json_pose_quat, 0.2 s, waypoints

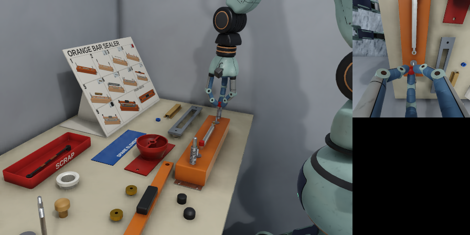R 331 -107 133, -1 -1 -100, 94 -35 -1, 10, tips 0 -13 146, 11 6 146, -11 6 146. Base. Camera 51 748 437, 42 -82 -38, -88 -48 7
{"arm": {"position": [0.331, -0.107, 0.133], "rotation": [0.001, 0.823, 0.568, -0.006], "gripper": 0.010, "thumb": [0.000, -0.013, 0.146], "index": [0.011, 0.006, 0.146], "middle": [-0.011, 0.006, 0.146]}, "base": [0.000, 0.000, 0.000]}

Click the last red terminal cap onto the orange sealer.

{"arm": {"position": [0.335, -0.086, 0.103], "rotation": [-0.002, 0.823, 0.569, -0.003], "gripper": 0.000, "thumb": [0.000, -0.004, 0.142], "index": [-0.001, 0.000, 0.139], "middle": [0.001, 0.000, 0.140]}}
